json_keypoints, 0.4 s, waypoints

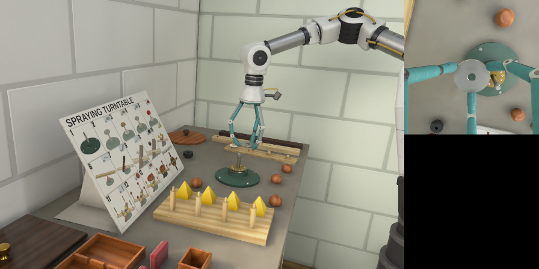R 504 155 907, 0 0 -100, -43 90 0, 52, tips 0 -32 198, 28 16 199, -28 16 199. Base. Camera -296 874 1270, 79 -53 -30, -54 -84 5
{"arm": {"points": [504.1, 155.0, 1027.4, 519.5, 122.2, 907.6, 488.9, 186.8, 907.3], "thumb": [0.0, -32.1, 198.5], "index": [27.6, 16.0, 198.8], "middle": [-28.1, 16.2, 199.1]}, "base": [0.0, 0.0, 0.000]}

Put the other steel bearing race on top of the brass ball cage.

{"arm": {"points": [481.1, 208.0, 1030.5, 493.5, 182.3, 910.5, 469.1, 233.8, 910.5], "thumb": [0.0, -22.1, 196.3], "index": [11.8, 9.4, 194.8], "middle": [-11.5, 6.6, 194.5]}}
